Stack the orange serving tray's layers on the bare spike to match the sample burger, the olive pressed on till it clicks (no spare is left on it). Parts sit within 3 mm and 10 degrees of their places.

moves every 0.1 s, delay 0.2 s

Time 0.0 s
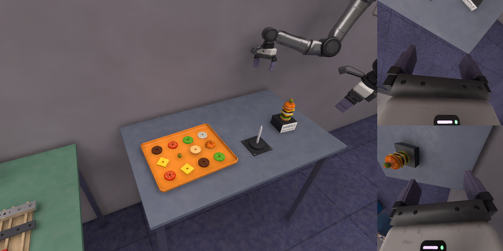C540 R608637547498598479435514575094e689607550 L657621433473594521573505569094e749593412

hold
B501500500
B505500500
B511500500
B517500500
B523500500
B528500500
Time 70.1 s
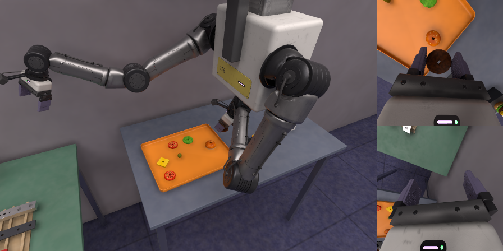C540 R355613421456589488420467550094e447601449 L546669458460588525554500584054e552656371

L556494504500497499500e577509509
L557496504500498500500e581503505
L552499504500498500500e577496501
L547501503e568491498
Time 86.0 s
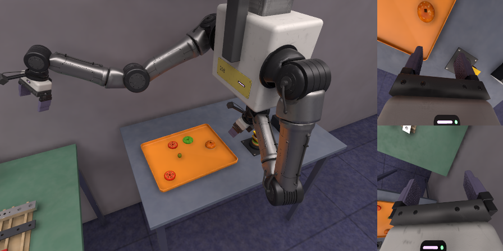C540 R355613421456589488420467551094e447601449 L553671446468590530566499575069e581657356

L453510478500482501500
L453510478500481500500
L454510477499481500500
L454509477499481500500
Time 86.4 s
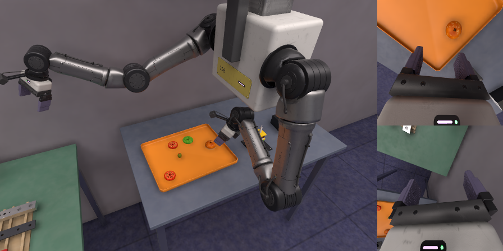C540 R355613421456589488420467550094e447601449 L537675438462590521548499588069e577656353

L454509477500482500500e489500501
L453510477500482500500e489501503
L454510478500482500500
L454510478500483500500
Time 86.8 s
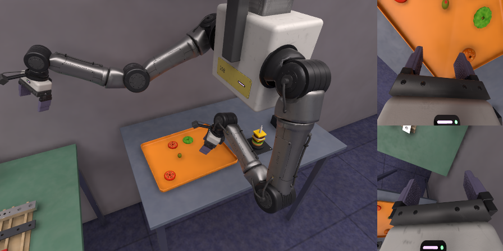C540 R355613421456589488420467551094e447601449 L518679428459590510523500597069e572656352

L454509477500484500500
L454510476499485500500
L456512478499486500500
L459515480500487500500e484499508
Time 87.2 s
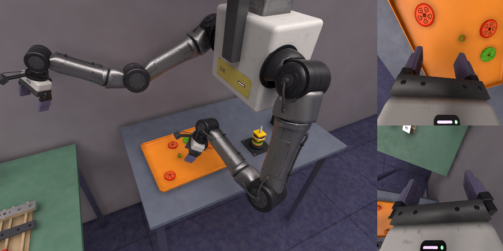C540 R355613421456589488420467551094e447601449 L496683417458591499496500600069e563655354

L466518483500489501500
L474521487500492501500
L482520491499495500500
L488518495
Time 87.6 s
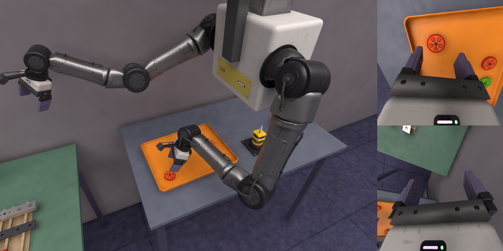C540 R355613421456589488420467551094e447601449 L482689410459591492480500598069e559655356

L494512497500499500500
L498507498
L500503499
L500502500
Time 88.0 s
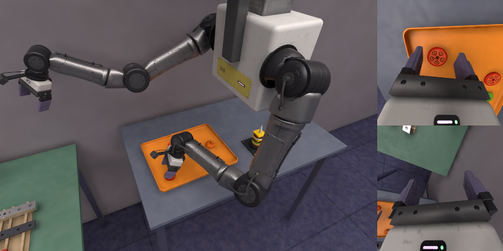C540 R355613421456589488420467551094e447601449 L476696407459591489475500597069e556655358

hold
L500500500
hold
hold
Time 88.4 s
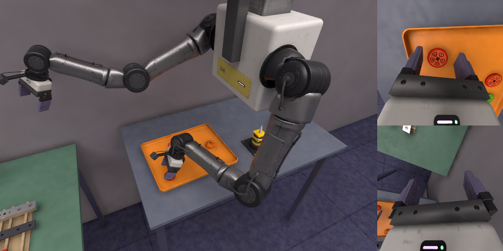C540 R355613421456589488420467550094e447601449 L476697407459591489475500597069e556655358

L500508499
L500516499500500501500
L500518499
L500513500
L500507500
hold
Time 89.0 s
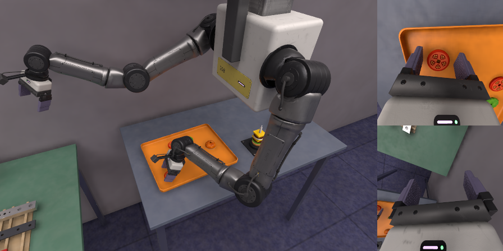C540 R355613421456589488420467550094e447601449 L476702407459590489475500597069e557655358

hold
hold
L500500500500500500460
L500500500500500500460
L500500500500500500460
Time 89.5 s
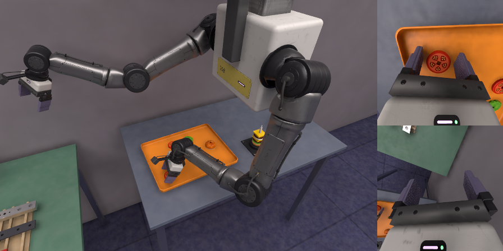C540 R355613421456589488420467550094e447601449 L476704407459590489475500597069e557655358

L500500500500500500460
L500500500500500500460
L500500500500500500490
L501493501500501500490
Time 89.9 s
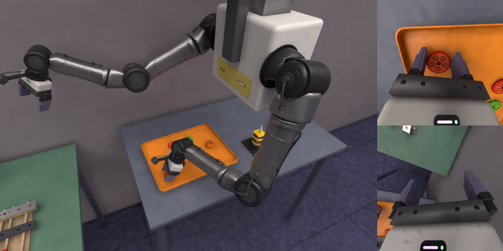C540 R355613421456589488420467550094e447601449 L476704407459590489475500597052e557655358

L503481502500502500490
L510470505501504500500
L520465509500506500500e509500493
L531469515500509500500e514502495
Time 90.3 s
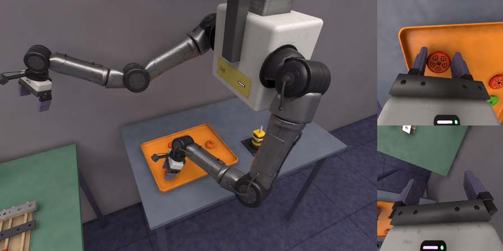C540 R355613421456589488420467550094e447601449 L478697408458590491478500598052e557655356

L540477520500511499500e518502496
L545484522500512499500e520502495
L546486523500513500500e520501496
L546487523500514500500e520502497
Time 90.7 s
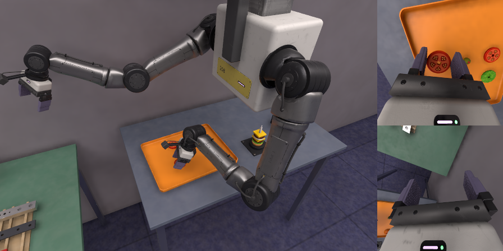C540 R355613421456589488420467550094e447601449 L493686415458591497492500600052e564655354

L546487522500514500500
L546487522500515500500
L546487523500515500500
L546487523500515499500
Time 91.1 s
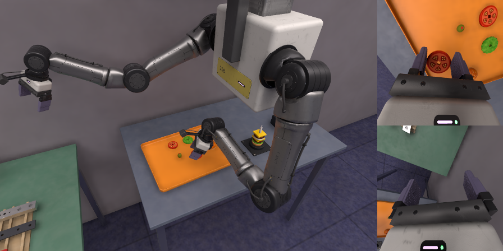C540 R355613421456589488420467550094e447601449 L509682423457590504510500600052e570656353

L546488523500516499500
L546488522500516499500e515501505
L546487522500516500500e516502507
L546487523500515500500e515502509
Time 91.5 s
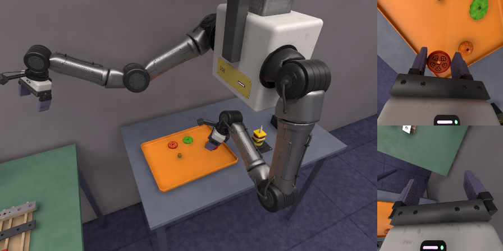C540 R355613421456589488420467551094e447601449 L528676433460591513532500595052e575656353

L546487523500515500500
L546487523500515499500
L547488522500515499500
L547489523500514500500
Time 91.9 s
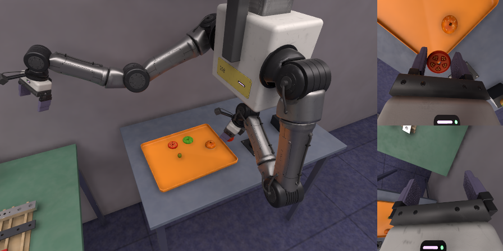C540 R355613421456589488420467550094e447601449 L547671442463590522551500586052e582657357

L548490523500513500500
L549493523500513499500
L549496522500512499500e520500516
L546498521500510500500e521499515
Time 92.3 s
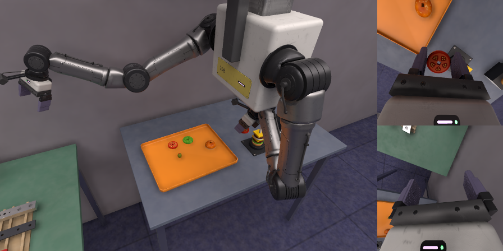C540 R355613421456589488420467550094e447601449 L569666453469591529569500573052e588658365

L542500519501509500500
L534502516501506500500
L524503511
L515503507500501499500
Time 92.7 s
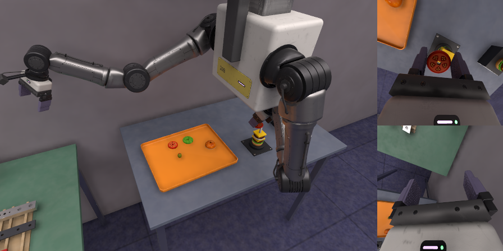C540 R355613421456589488420467550094e447601449 L586666461473590533577500564052e596657371

hold
hold
hold
L500500500
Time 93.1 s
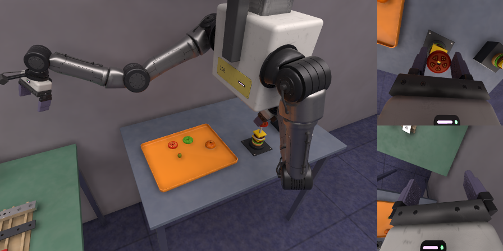C540 R355613421456589488420467551094e447601449 L590667463474591533578499563052e597657372

hold
L501504500500499501500
L502507500
L502511499
L500512500
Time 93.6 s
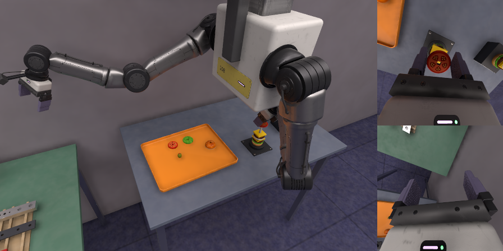C540 R355613421456589488420467551094e447601449 L590668463473590533577500564052e598657372

L499513500
L500514500
L500518500
L500520499
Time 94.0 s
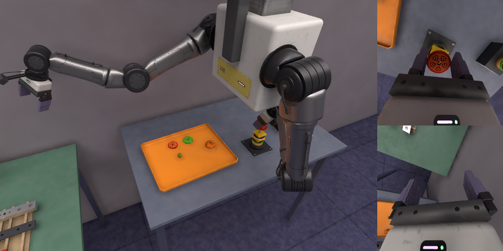C540 R355613421456589488420467550094e447601449 L590673463473590533577500564052e597657370

L500518499500500500500
L500513499
L501508500
hold
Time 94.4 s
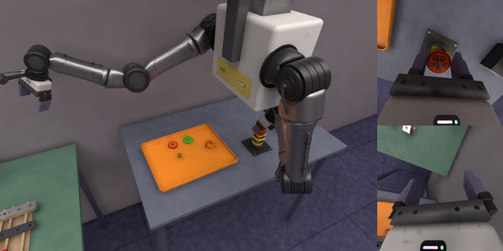C540 R355613421456589488420467550094e447601449 L590680463473590533577500564052e596657368

hold
L501500499500500500521
hold
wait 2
L500500500
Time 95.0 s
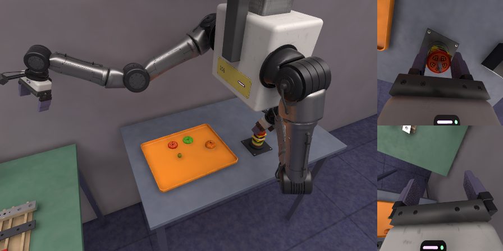C540 R355613421456589489420467550094e447601449 L590681463472590533577500564052e595657368

hold
L499498501
L500486500
L498473500
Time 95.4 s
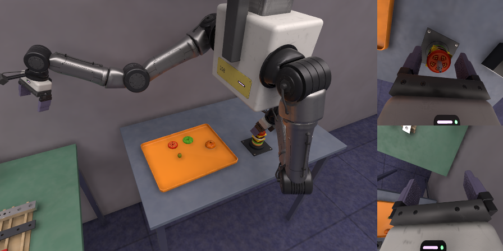C540 R355613421456589488420467550094e447601449 L590681463472590533577500564073e595657368

L489464500500497500500
L475465500500494500500
L460480499499492500500
L450498499499490500500
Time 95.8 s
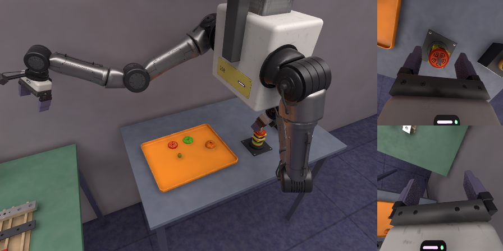C540 R355613421456589488420467551094e447601449 L589672462472590533576500565073e596657370

L445511498499488500500
L446516498500488499500
L447519497500487499500
L447520497500487500500
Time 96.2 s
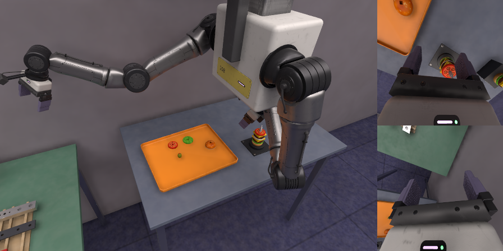C540 R355613421456589488420467551094e447601449 L570669462468591528567501574073e590659374

L448521498500487500500
L449522498500488500500
L453523498500489500500e484501505
L459525497500491500500e487501504
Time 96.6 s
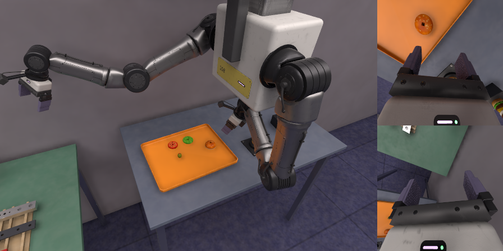C540 R355613421456589488420467551094e447601449 L548677461465591522552500585073e582659375

L469526498500493500500e490501503
L478525499500495500500e492500502
L487521499e495500501
L492515499
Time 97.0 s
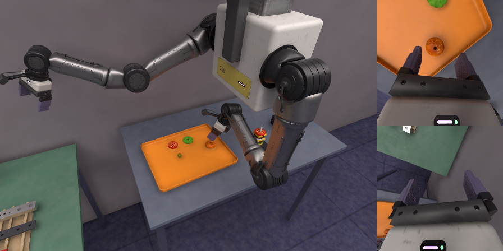C540 R355613421456589488420467551094e447601449 L531687460463591517540500592073e575660376

L496509499
L499504500
hold
hold
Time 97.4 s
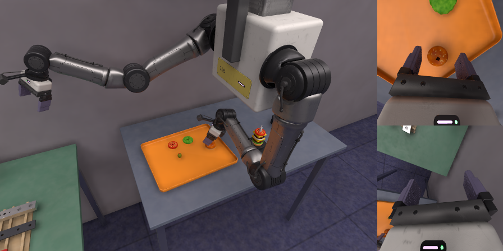C540 R355613421456589488420467551094e447601449 L527694459462591516538500592073e574660376

L500500500
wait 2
L500507500
L500515500
L500519499499500500500
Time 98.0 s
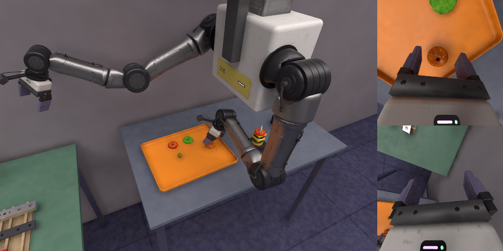C540 R355613421456589488420467550094e447601449 L527694459462591516538500592073e574660376

L500518499
L500515500
L500511500
hold
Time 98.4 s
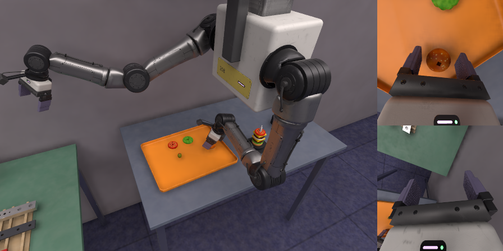C540 R355613421456589488420467551094e447601449 L527702459462591515538501592073e574660376

L500502500
hold
L500500500
L500499500500500500460
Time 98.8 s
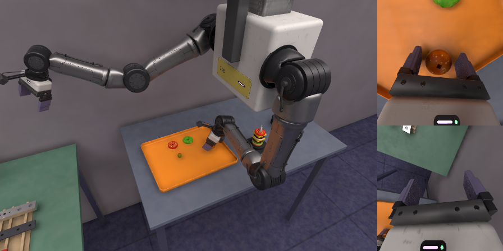C540 R355613421456589488420467551094e447601449 L527704459462591515538500592073e574660376

L500500500500500500460
L500500500500500500460
L500500500500500500460
L500500500500500500460
L500500500500500500490
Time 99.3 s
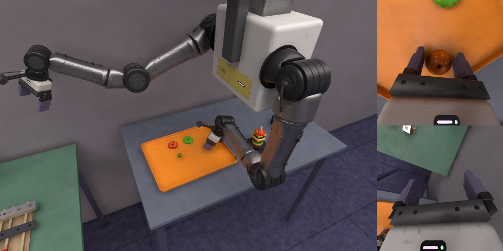C540 R355613421456589488420467550094e447601449 L527704459462591515538500592059e574660376

L500498500500500500490
L502486500500501500490
L506472500500502500500
L515461501500505500500
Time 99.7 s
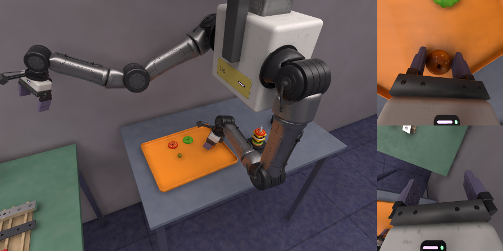C540 R355613421456589488420467550094e447601449 L527703459462591515538501592056e574660376

L526458502500508500500
L537461502500511500500e514499496
L544466503500512500500
L549469503500513500500
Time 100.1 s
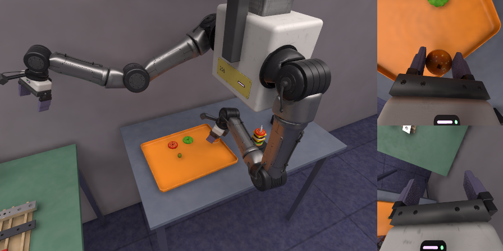C540 R355613421456589488420467550094e447601449 L533690460463591518545500590056e575660374

L549471503500513500500
L550473503500513500500
L552476503500513500500
L554481503500513500500
